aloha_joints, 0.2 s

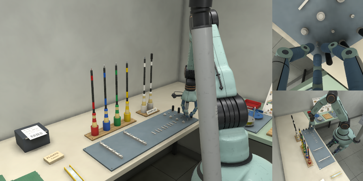R joints 43 23 115 14 34 18, 294 -302 42, 0 0 -100, 31 -95 0, 16, tips 0 -16 147, 13 8 146, -14 8 147. Torso joints 161. Base. Camera -342 762 603, 67 -67 -33, -71 -71 1
[0.756, 0.397, 2.013, 0.236, 0.601, 0.317, 0.11, 0.000, -0.016, 0.147, 0.013, 0.008, 0.146, -0.014, 0.008, 0.147, 0.161, 0.000, 0.000, 0.000]

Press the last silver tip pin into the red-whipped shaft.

[0.752, 0.426, 2.017, 0.248, 0.568, 0.306, 0.11, 0.000, -0.016, 0.147, 0.014, 0.008, 0.147, -0.014, 0.008, 0.147, 0.161, 0.000, 0.000, 0.000]
